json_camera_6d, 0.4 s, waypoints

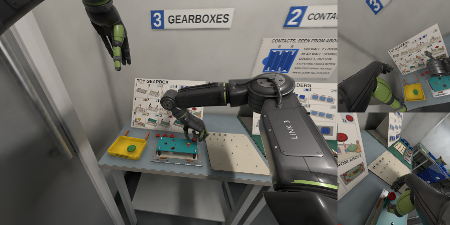R 117 118 565, 3 87 48, 100 2 -10, 39, tips 15 20 124, 24 74 125, 6 74 125, -10 41 64, -22 40 58. L -139 -150 371, 1 87 49, 10 49 -87, 96, tips 15 12 123, 21 -106 124, 4 -106 125, -13 -107 121, -28 -104 102. Base. Camera 444, 0 -87 -50
{"right": {"position": [0.117, 0.118, 0.565], "rotation": [0.094, -0.485, 0.869, 0.995, 0.022, -0.095], "gripper": 0.039, "thumb": [0.015, 0.020, 0.124], "index": [0.024, 0.074, 0.125], "middle": [0.006, 0.074, 0.125], "ring": [-0.010, 0.041, 0.064], "little": [-0.022, 0.040, 0.058]}, "left": {"position": [-0.139, -0.150, 0.371], "rotation": [0.995, -0.053, 0.079, 0.095, 0.486, -0.869], "gripper": 0.096, "thumb": [0.015, 0.012, 0.123], "index": [0.021, -0.106, 0.124], "middle": [0.004, -0.106, 0.125], "ring": [-0.013, -0.107, 0.121], "little": [-0.028, -0.104, 0.102]}, "base": [0.000, 0.000, 0.000]}

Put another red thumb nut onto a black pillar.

{"right": {"position": [0.113, 0.104, 0.560], "rotation": [0.036, -0.490, 0.871, 0.999, -0.006, -0.045], "gripper": 0.039, "thumb": [0.015, 0.020, 0.124], "index": [0.024, 0.074, 0.125], "middle": [0.007, 0.074, 0.125], "ring": [-0.010, 0.040, 0.066], "little": [-0.021, 0.040, 0.059]}, "left": {"position": [-0.139, -0.150, 0.371], "rotation": [0.995, -0.053, 0.079, 0.095, 0.486, -0.869], "gripper": 0.096, "thumb": [0.015, 0.012, 0.123], "index": [0.021, -0.106, 0.124], "middle": [0.004, -0.106, 0.125], "ring": [-0.013, -0.106, 0.121], "little": [-0.028, -0.103, 0.103]}, "base": [0.000, 0.000, 0.000]}
